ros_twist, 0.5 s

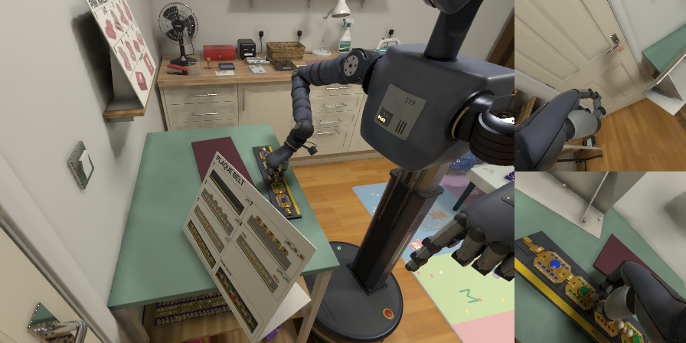R 340 -245 41, 0 0 -100, 100 0 0, 1, tips 16 35 124, 16 58 126, 7 45 66, -10 42 59, -21 41 53. L 397 384 414, 0 0 -100, -100 0 0, 0, tips 33 -78 94, 28 -110 121, 5 -40 64, -10 -38 59, -22 -37 55. Base. Camera 729 474 718, -31 -72 -62, -93 37 3

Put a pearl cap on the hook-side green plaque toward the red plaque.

right_twist: {linear: {x: -0.001, y: 0.000, z: -0.008}, angular: {x: 0.00, y: 0.00, z: 0.00}}
right_gripper: {position: 0.000}
right_thumb: {thumb_x: 0.000, thumb_y: 0.003, thumb_z: -0.001}
right_index: {index_x: 0.001, index_y: -0.006, index_z: -0.002}
right_middle: {middle_x: 0.000, middle_y: 0.000, middle_z: 0.000}
right_ring: {ring_x: -0.001, ring_y: 0.000, ring_z: -0.003}
right_little: {little_x: 0.000, little_y: 0.000, little_z: 0.000}
left_twist: {linear: {x: 0.000, y: 0.000, z: 0.000}, angular: {x: 0.00, y: 0.00, z: 0.00}}
left_gripper: {position: 0.000}
left_thumb: {thumb_x: 0.000, thumb_y: 0.000, thumb_z: 0.000}
left_index: {index_x: 0.000, index_y: 0.000, index_z: 0.000}
left_middle: {middle_x: 0.000, middle_y: 0.000, middle_z: 0.000}
left_ring: {ring_x: 0.000, ring_y: 0.000, ring_z: 0.000}
left_little: {little_x: 0.000, little_y: 0.000, little_z: 0.000}
cmd_vel: {linear: {x: 0.000, y: 0.000}, angular: {z: 0.000}}
